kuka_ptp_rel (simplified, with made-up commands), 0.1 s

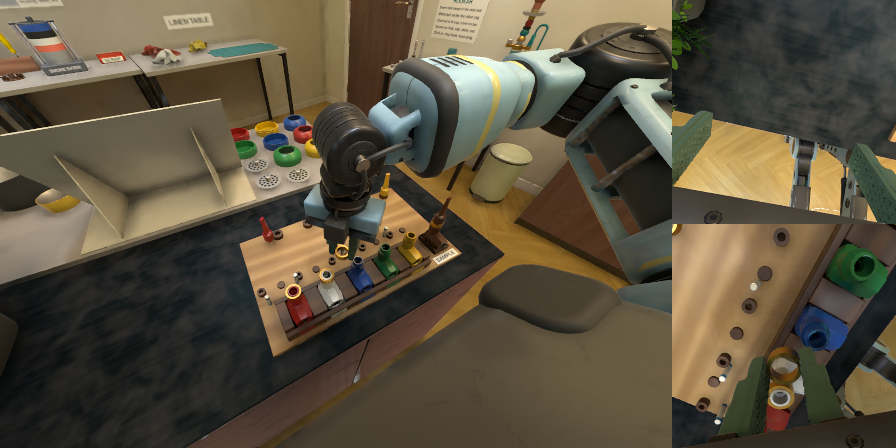R joints 143 43 -104 125 -81 81 -51, 427 -165 124, 1 0 -100, -77 -64 -1, 25. L joints 154 58 -93 116 113 -102 60, 438 272 261, 0 0 -100, 0 -100 0, 110. Torso joints 272. Base. Head -29 48. Camera 223 -38 460, 59 -32 -74, -48 -88 0

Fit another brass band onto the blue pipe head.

R: PTP_REL {A1 0.02, A2 1.56, A3 -0.10, A4 1.49, A5 -0.34, A6 0.16, A7 0.00}
R: GRIP(0.0)
